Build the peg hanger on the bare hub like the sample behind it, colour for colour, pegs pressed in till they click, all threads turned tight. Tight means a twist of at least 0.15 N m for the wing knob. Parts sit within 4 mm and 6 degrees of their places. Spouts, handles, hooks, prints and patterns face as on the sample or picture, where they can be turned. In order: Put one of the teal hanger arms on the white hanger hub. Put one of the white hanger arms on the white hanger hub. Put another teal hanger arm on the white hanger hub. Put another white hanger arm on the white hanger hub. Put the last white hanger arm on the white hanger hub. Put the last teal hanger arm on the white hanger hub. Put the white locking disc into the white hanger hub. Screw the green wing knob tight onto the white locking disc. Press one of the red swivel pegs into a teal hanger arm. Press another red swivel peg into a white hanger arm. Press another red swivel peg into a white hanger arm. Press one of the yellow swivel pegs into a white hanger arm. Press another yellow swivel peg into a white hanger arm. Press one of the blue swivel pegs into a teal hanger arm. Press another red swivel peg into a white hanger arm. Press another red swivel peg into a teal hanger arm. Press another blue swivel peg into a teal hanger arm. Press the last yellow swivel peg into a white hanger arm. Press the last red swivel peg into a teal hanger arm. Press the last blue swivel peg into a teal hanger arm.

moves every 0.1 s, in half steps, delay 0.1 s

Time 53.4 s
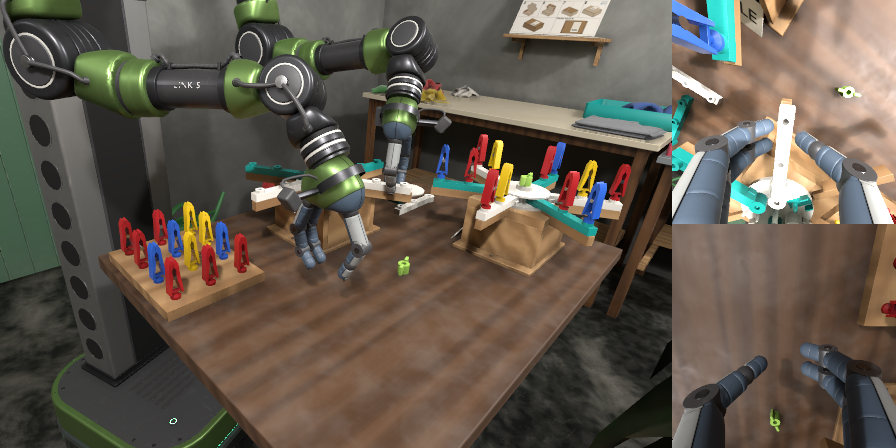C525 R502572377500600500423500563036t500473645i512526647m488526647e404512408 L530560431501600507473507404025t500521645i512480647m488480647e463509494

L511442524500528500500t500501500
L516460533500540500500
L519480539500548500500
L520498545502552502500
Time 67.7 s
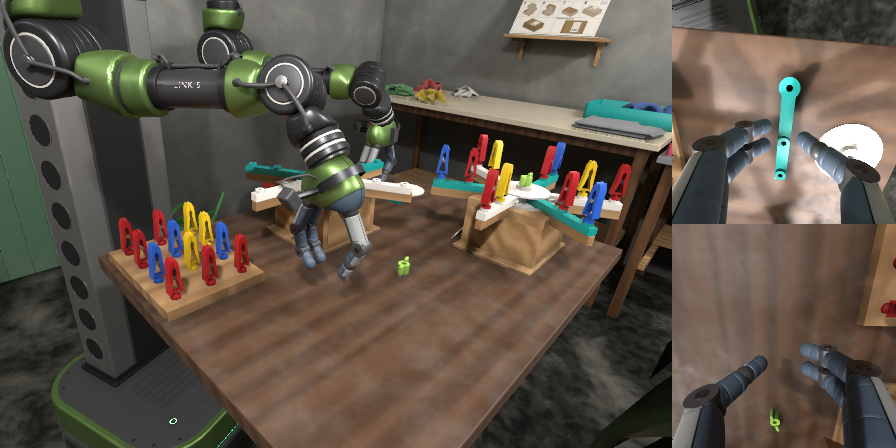C525 R502572377500600500423500563036t500473645i512526647m488526647e404512408 L531581496496600495571506571027t500522645i512478647m488478647e438513510

L498512500502500500500
L498522500
L498528500
L498528500
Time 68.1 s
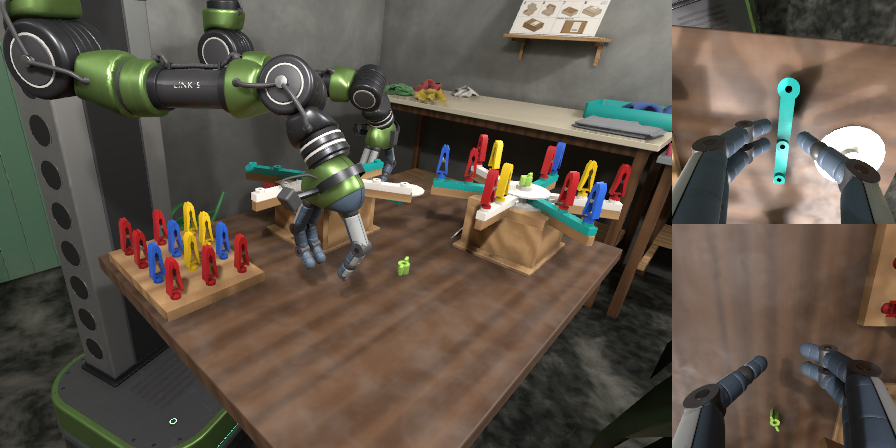C525 R502572377500600500423500563036t500473645i512526647m488526647e404512408 L531583496496600496571505571027t500522645i512478647m488478647e438513510

hold
hold
hold
hold
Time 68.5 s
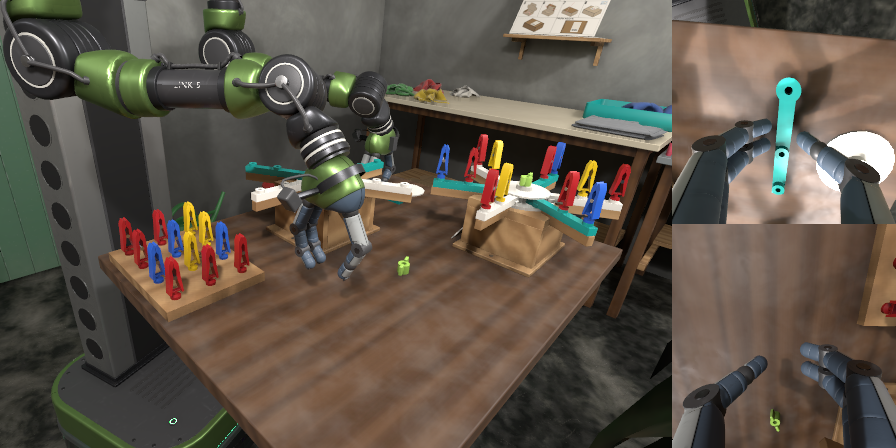C525 R502572377500600500423500563036t500473645i512526647m488526647e404512408 L531586496496600496571505571027t500522645i512478647m488478647e439513510

L498500500
hold
Lt500497501i500505500m500504500
L498500500t500496501m500505500
Lt500496500i500506500m500505500
Lt500494500i500506500m500505500
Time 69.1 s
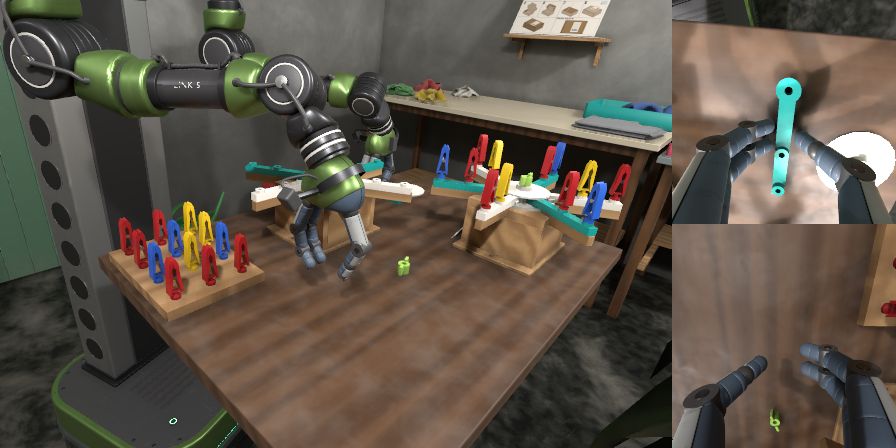C525 R502572377500600500423500563036t500473645i512526647m488526647e404512408 L531586496496600496571505571021t500520646i512482647m488482647e439513510

Lt500494500i500506500m500505500
L498500500t500495500i500506500m500505500
Lt500499499i500502499m500501499
Lt500495498i500504498m500504498
L498498500t500491496i500507497m500506497
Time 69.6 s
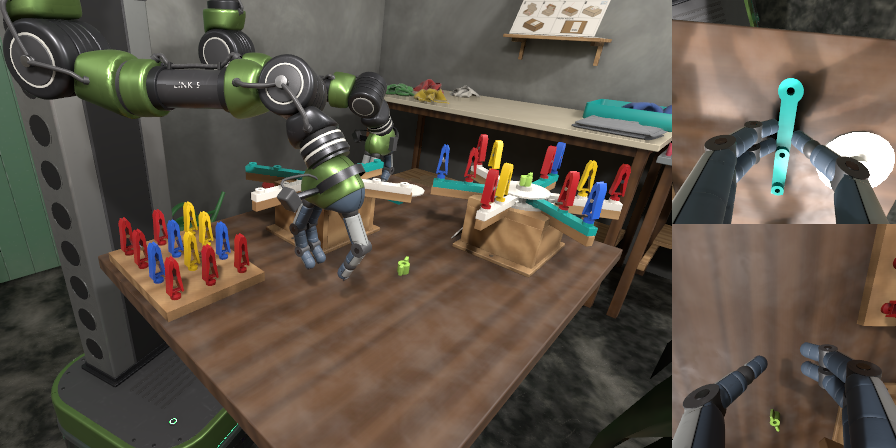C525 R502572377500600500423500563036t500473645i512526647m488526647e404512408 L530586496496600496571505571014t500516646i512486647m488485647e439513510

L498480500t500488495i500509496m500508497
L498458498
L497424495
L495396487500502500500t500490496m500508497
